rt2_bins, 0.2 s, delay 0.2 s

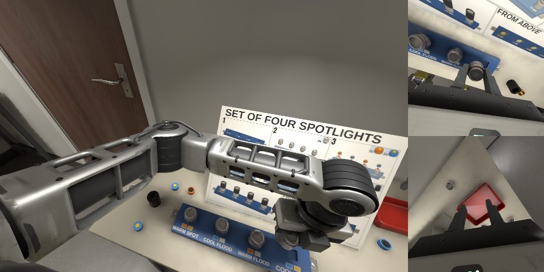R 500 -481 93, 1 0 -100, -53 -85 0, 44. L 287 -129 93, -1 1 -100, 10 -99 -1, 35. Base. Camera 120 22 507, 71 20 -67, 27 -96 0

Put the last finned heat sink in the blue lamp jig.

0 128 128 128 128 128 128 153 128 126 118 128 128 128 193 128 128 128
